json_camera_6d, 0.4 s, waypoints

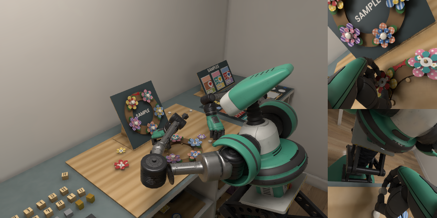R 279 164 1399, 2 89 45, 31 42 -85, 6, tips 18 31 106, 18 61 108, 6 43 71, -10 41 63, -21 40 57. L -13 196 1373, 1 89 46, 82 26 -51, 23, tips 16 -20 107, 17 -73 107, 7 -44 70, -10 -41 63, -21 -40 56. Base. Camera 829, -2 -89 -45
{"right": {"position": [0.279, 0.164, 1.399], "rotation": [0.950, -0.160, 0.269, 0.312, 0.424, -0.850], "gripper": 0.006, "thumb": [0.018, 0.031, 0.106], "index": [0.018, 0.061, 0.108], "middle": [0.006, 0.043, 0.071], "ring": [-0.010, 0.041, 0.063], "little": [-0.021, 0.040, 0.057]}, "left": {"position": [-0.013, 0.196, 1.373], "rotation": [0.569, -0.382, 0.728, 0.822, 0.258, -0.508], "gripper": 0.023, "thumb": [0.016, -0.020, 0.107], "index": [0.017, -0.073, 0.107], "middle": [0.007, -0.044, 0.070], "ring": [-0.010, -0.041, 0.063], "little": [-0.021, -0.040, 0.056]}, "base": [0.000, 0.000, 0.000]}

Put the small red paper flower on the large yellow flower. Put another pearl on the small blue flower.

{"right": {"position": [0.279, 0.164, 1.399], "rotation": [0.950, -0.160, 0.269, 0.312, 0.424, -0.850], "gripper": 0.005, "thumb": [0.018, 0.032, 0.105], "index": [0.018, 0.059, 0.107], "middle": [0.006, 0.043, 0.071], "ring": [-0.010, 0.041, 0.063], "little": [-0.021, 0.040, 0.057]}, "left": {"position": [-0.013, 0.198, 1.374], "rotation": [0.569, -0.382, 0.728, 0.822, 0.258, -0.507], "gripper": 0.025, "thumb": [0.016, -0.018, 0.107], "index": [0.017, -0.074, 0.107], "middle": [0.007, -0.044, 0.071], "ring": [-0.010, -0.041, 0.063], "little": [-0.021, -0.040, 0.057]}, "base": [0.000, 0.000, 0.000]}
